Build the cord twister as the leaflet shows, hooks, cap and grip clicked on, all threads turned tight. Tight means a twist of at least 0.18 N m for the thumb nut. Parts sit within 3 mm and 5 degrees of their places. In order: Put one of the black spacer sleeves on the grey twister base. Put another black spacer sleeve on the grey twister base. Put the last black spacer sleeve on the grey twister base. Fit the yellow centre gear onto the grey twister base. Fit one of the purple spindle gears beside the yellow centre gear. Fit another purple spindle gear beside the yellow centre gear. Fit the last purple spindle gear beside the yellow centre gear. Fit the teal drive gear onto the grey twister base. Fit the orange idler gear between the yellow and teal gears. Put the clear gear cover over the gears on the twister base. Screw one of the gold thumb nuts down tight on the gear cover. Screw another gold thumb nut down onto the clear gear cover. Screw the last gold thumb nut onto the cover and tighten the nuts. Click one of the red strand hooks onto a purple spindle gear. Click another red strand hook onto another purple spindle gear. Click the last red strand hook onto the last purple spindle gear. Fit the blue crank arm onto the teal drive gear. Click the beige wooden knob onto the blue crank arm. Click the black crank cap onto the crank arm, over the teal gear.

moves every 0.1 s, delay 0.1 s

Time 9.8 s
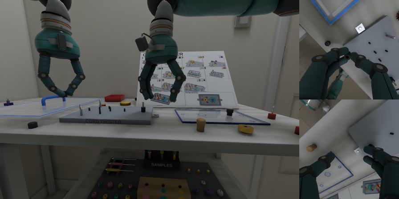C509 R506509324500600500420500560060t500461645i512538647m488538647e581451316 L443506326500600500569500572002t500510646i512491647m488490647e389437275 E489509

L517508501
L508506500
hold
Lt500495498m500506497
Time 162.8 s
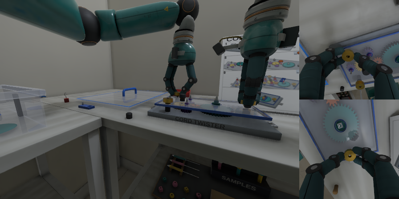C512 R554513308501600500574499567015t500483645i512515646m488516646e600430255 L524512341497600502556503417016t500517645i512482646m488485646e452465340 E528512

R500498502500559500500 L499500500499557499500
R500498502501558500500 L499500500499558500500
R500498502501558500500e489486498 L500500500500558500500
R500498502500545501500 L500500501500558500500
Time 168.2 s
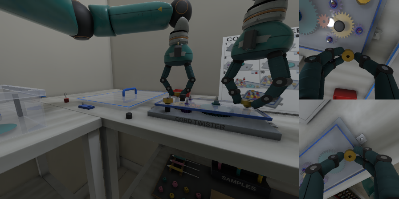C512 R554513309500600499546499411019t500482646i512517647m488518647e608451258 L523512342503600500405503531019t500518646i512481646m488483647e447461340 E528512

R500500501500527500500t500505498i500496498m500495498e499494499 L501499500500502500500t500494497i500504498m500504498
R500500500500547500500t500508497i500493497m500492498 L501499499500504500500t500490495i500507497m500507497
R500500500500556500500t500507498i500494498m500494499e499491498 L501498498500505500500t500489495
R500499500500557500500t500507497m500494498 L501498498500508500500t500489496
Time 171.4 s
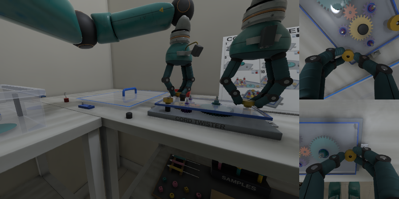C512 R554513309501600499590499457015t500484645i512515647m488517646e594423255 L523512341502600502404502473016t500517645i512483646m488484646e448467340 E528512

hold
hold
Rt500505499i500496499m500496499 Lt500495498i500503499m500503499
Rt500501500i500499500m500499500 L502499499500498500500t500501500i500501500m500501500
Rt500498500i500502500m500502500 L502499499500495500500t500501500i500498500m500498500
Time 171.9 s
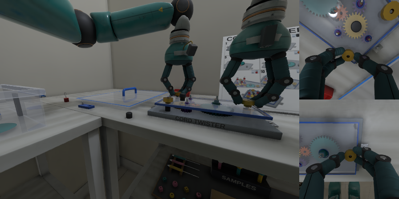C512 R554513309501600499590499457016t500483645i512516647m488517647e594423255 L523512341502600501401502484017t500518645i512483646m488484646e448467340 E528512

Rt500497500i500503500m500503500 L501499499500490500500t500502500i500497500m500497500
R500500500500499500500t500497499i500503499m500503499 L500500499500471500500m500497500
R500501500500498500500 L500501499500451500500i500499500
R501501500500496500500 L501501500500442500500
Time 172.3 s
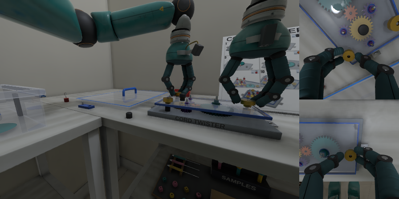C512 R554512309501600500591499458022t500480645i512518647m488521647e594422255 L523512341502600502411502455022t500520646i512481646m488482646e449466340 E528512

R501501500499490500500t500499500i500501500m500501500 L501500500500440500500i500501500
R500501499499472500500 L501500500501440500500
R500501499500453500500i500502500m500499500e509509500 L501500500501440500500t500501500m500499500e503496500
R500500499500444500500 L501500500500440500500i500499500
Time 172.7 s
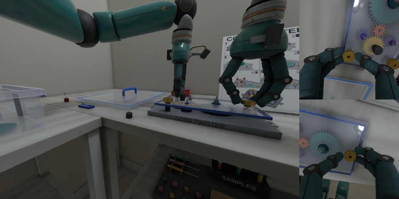C512 R554513309501600499599499487024t500479645i512519646m488521646e595424255 L524512341500600503477503403022t500521646i512481646m488481646e450466340 E528512

R500500499500442500500t500499500 L501500500500440500500
R501500499500442499500e510512500 L500501500500440501500m500499500
R501500500500442499500 L501500500500440501500i500499501
R500500500500441500500e508511500 L501499501501440500500
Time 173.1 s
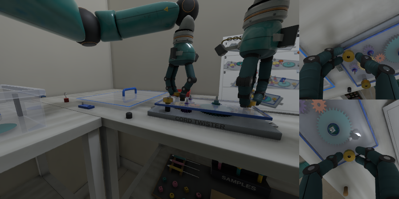C512 R554513309501600501575499566025t500479645i512521646m488520646e600430255 L524512341497600501561503421024t500521646i512480646m488480646e451466340 E528512

R501501499499441500500m500501500 L500500501501440500500i500499501
R501500499500441500500e507511500 L500500501500440500500
R501500500500442500500 L500500501500440500500
R501500500500442499500e505509500 L500500501500440501500e498495499
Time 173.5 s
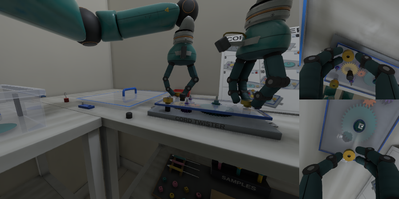C512 R554513309500600501499499600026t500478645i512521646m488521646e603434255 L524512341497600499600503496025t500521646i512479647m488480647e452465340 E528512

R501500500500442499500 L499500501500440501500
R500500500499441500500e504509501 L499499501501439500500
R500500501499441500500 L499500500501440500500
R500500501500441500500 L500500500500440500500
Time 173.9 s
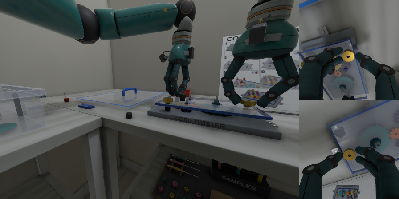C512 R555513309499600501424499564026t500478645i512521646m488521646e605439255 L524512342499600497566503575025t500521646i512479647m488480647e451464340 E528512

R500500501500442500500e503510502 L499500501500440501500
R501500501500442499500 L499500501500440501500
R500500501500442499500e501506502 L499500500500440500500
R500501500500442500500 L499501499500440500500
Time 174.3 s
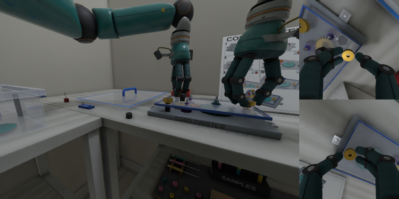C512 R555513309499600500401499484026t500478645i512521646m488521646e607443256 L524512342501600497484503599025t500521646i512479647m488480647e449463340 E528512

R499501500500441500500 L499500499500440500500
R500501500500441500500e500508503 L499500499500440501500
R499500501500441500500 L500500500500444501500
R499499501500441499500e499505503 L500500500500464500500
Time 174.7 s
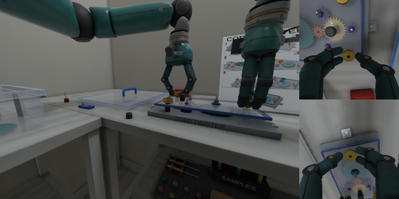C512 R554513309499600499448499415026t500478645i512521646m488521646e608447257 L523512341503600499414503551025t500521646i512479647m488480647e447462340 E528512

R499500500500442499500 L500499500501486500500
R499500500500442500500e500506502
R500501500500445500500
R500500500500465500500
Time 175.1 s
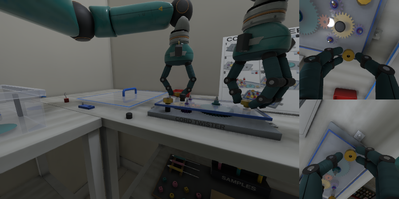C512 R554513310500600499529499404026t500478645i512521646m488521646e608450258 L523512341503600500405502531025t500521646i512479647m488480647e447462340 E528512

R500500499500487500500
R500499500500498500500 L500500500
R500500500
Rt500503500i500496500m500497500 Lt500495500i500505500m500504500
R499500500500502500500m500496500 Lm500505500
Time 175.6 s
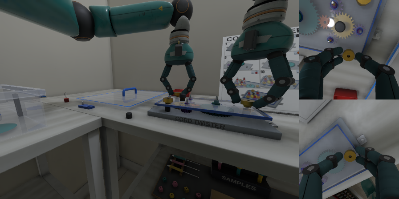C512 R554513309500600499549499413026t500478645i512521646m488521646e608451258 L523512341503600500405502532025t500521646i512479647m488480647e447462340 E528512

R499499500500504500500t500503500i500496500 Lt500495500i500505500
R499499500500505500500t500504500i500495500m500496500 Lt500500499i500501500m500505500
R500499500500508500500t500503501m500501500 Lt500500499m500505500
R500500500500526500500t500501501i500501500e499494499 L500501500500502500500t500496499i500503499m500501500
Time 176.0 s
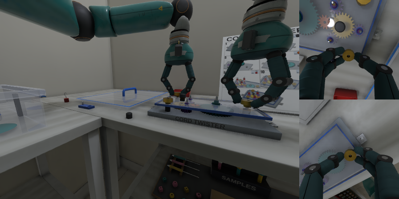C512 R554513309500600499545499411019t500482645i512518647m488518646e608451258 L523512341503600500405502532018t500519646i512482647m488484647e447462340 E528512

R500500500500547500500t500502499i500497499m500497499 L500501500500504500500t500491498i500506498m500503499
R500500499500556500500t500506497i500495498m500494498e499492498 L500500499500505500500t500489497i500508498m500504498
R500500500500558500500t500505497 L500500499499508500500t500491497
R500500500500558501500t500506497i500494498e500492497 L501500500499527500500t500491497i500507498m500506498e500499500
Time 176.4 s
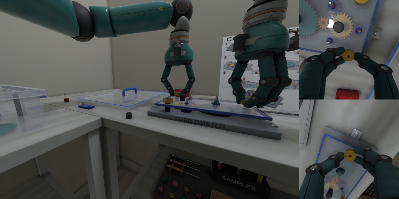C512 R554513309500600499489499401018t500483645i512517647m488517646e607448258 L523512341503600500407502536016t500517646i512483647m488485647e447462340 E528512

R500499500501559501500t500507497i500494498m500496499 L501500500500548499500t500489496i500507497m500506497
R500499500501559500500t500508497i500493498m500495499 L501500500500558499500t500488496i500508497m500507497
R500499500500559500500t500509497e498490498 L501500500500560500500t500488495
R499499500500558500500i500492498 L501500500500560500500
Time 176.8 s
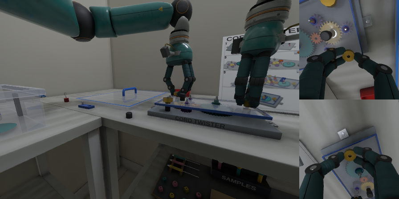C512 R554513309499600500418499443016t500483645i512516646m488516646e607446257 L523512342502600498442503582015t500517646i512484647m488486646e448463340 E528512

R499499500501558500500i500492497m500495498e497489498 L501500500499560500500
R499499500501558501500t500510496 L501500499499560500500
R499499500500559501500e497490498 L501500499500560499500
R499499500500559500500 L501500499500560499500
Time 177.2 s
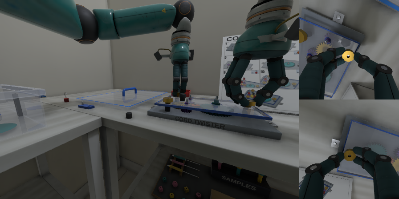C512 R554513309499600501403499525016t500483645i512515646m488515646e607442256 L524512342500600497526503596015t500517645i512484647m488485646e450464340 E528512

R499499500500559500500e495489499 L501499499500561500500
R499499500501558500500 L501499499499560500500
R499499500501558500500e494488499 L500499499499560500500e502498499
R499498501501559500500 L500500499500560499500
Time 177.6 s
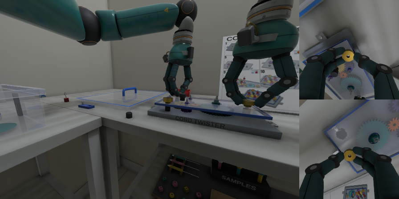C512 R554513308500600501456499590016t500483645i512515646m488515645e605437255 L524512341497600498591504541015t500517645i512484647m488485646e452465340 E528512

R499498501500559501500e493487499 L500499499500560499500
R499499501500559501500 L500499499500561500500
R499498501501558500500 L500500499500561500500
R499498501501558500500e491488500 L500499500499560499500
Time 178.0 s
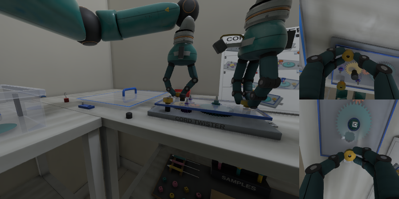C512 R554513308501600500550499587016t500483645i512515646m488515645e601432255 L524512341497600501584503445015t500516645i512484647m488485646e452466340 E528512

R499498501500558500500 L499499500499560499500
R499498502500559501500e489486500 L499499500500560500500
R499498502501559501500 L500499500500560500500
R499498501501558500500 L500499500499560500500
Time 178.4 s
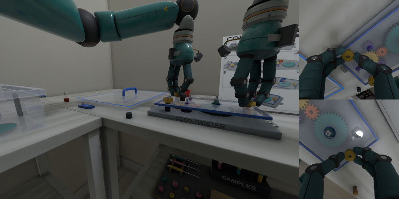C512 R554513309501600499596499530016t500483645i512515646m488516646e598428255 L524512341498600503522503402015t500516645i512484647m488485646e451466340 E528512

R500498501500554500500e489488499 L500499501499560499500t500490497i500509497m500509497
R500498501500535500500 L500499501499560499500e495499500
L500499500500560499500
R500499500500502500500 L501499500500560499500
